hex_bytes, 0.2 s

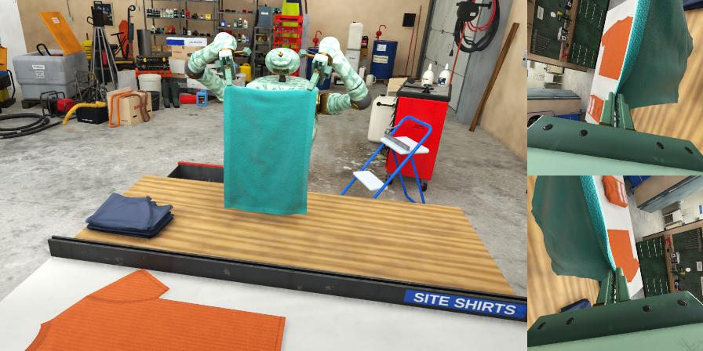R -118 272 1453, 14 63 -77, -10 -76 -64, 4. L 179 269 1410, -37 62 -69, 9 77 64, 4. Base. Camera 1697, 1 40 92, 100 -3 0

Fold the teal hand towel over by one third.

800800800800800800F84800800800800800800FA6800800800
